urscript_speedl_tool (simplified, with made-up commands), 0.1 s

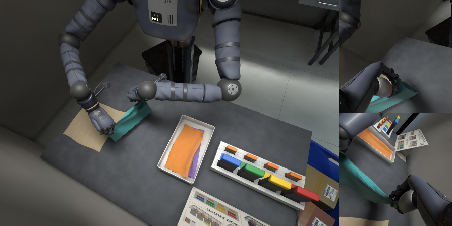R -316 753 330, -12 98 -13, 74 0 -67, 0, tips 13 32 125, 23 46 124, 3 47 125, -11 43 56, -22 42 51. L -184 752 484, 0 100 0, 74 0 -68, 0, tips 14 -43 123, 23 -56 125, 6 -56 124, -10 -43 56, -22 -42 51. Base. Camera 891, -5 88 48, 100 6 0

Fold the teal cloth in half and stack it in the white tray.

right: speedl(in_tool([0.000, 0.000, 0.000, 0.00, 0.00, 0.00]), a=5)
right: rq_move(255)
right: set_thumb([0.000, 0.000, 0.000])
right: set_index([0.000, 0.000, 0.000])
right: set_middle([0.000, 0.000, 0.000])
right: set_ring([0.000, 0.000, 0.000])
right: set_little([0.000, 0.000, 0.000])
left: speedl(in_tool([0.000, 0.000, 0.000, 0.00, 0.00, 0.00]), a=5)
left: rq_move(255)
left: set_thumb([0.000, 0.000, 0.000])
left: set_index([0.000, 0.000, 0.000])
left: set_middle([0.000, 0.000, 0.000])
left: set_ring([0.000, 0.000, 0.000])
left: set_little([0.000, 0.000, 0.000])
set_base([0.000, 0.000, 0.23])
